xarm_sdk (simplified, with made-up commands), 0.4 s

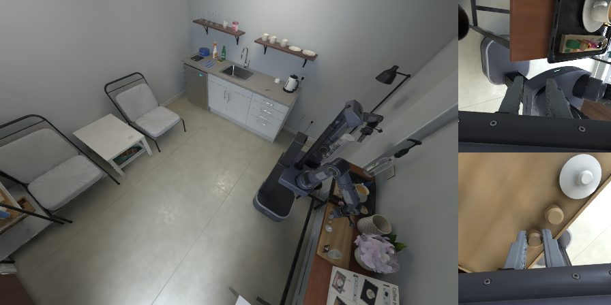R 314 -352 1035, 0 0 -100, -76 -65 0, 20. L 321 417 1216, 0 -57 -82, 0 -82 57, 31. Base. Camera -259 -1094 2167, -27 55 -79, 83 54 9
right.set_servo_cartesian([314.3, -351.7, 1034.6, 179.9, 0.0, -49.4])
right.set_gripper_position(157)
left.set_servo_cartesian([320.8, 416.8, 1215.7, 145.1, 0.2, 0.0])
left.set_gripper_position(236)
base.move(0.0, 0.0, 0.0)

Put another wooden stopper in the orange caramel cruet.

right.set_servo_cartesian([304.7, -345.2, 1074.7, 179.8, 0.4, -49.4])
right.set_gripper_position(0)
left.set_servo_cartesian([321.1, 417.0, 1215.5, 145.1, 0.2, 0.0])
base.move(0.1, 0.1, 0.0)
